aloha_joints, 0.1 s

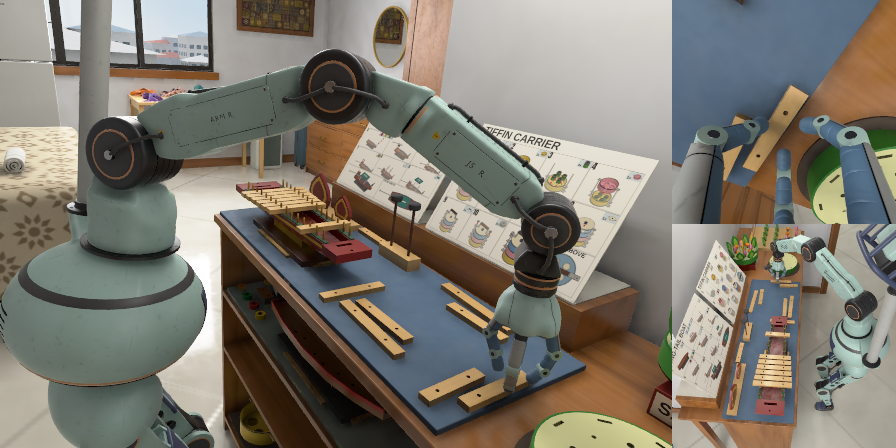R joints 47 58 59 6 58 39, 432 -487 48, 0 0 -100, 2 -100 0, 41, tips 0 -28 146, 24 15 147, -25 14 146. Torso joints 289. Base. Camera -144 -860 501, 49 80 -34, 86 -50 7
[0.823, 1.020, 1.027, 0.107, 1.011, 0.677, 0.29, 0.000, -0.028, 0.146, 0.024, 0.015, 0.147, -0.025, 0.014, 0.146, 0.289, 0.000, 0.000, 0.000]

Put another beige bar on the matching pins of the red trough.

[0.822, 1.023, 1.029, 0.108, 1.005, 0.678, 0.30, 0.000, -0.030, 0.146, 0.026, 0.015, 0.147, -0.026, 0.015, 0.146, 0.289, 0.000, 0.000, 0.000]
